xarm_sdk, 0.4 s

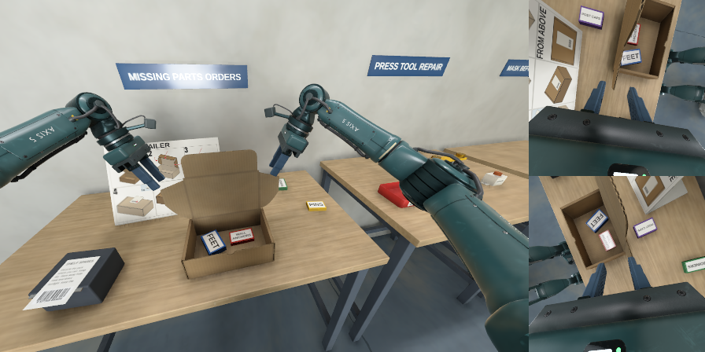R 568 -162 257, 12 43 -89, 98 -20 4, 40. L 604 171 236, -2 -41 -91, -100 2 1, 40. Base. Camera 117 -22 488, 85 -21 -48, -24 -97 0
right.set_servo_cartesian([568.2, -161.7, 256.7, 177.6, -26.5, 79.5])
right.set_gripper_position(306)
left.set_servo_cartesian([603.6, 171.3, 236.2, 179.1, -24.0, -90.7])
left.set_gripper_position(307)
base.move(0.0, 0.0, 0.0)

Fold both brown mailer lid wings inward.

right.set_servo_cartesian([604.8, -184.7, 234.2, 180.1, -25.5, 89.4])
left.set_servo_cartesian([603.7, 171.6, 235.8, 179.1, -24.0, -90.7])
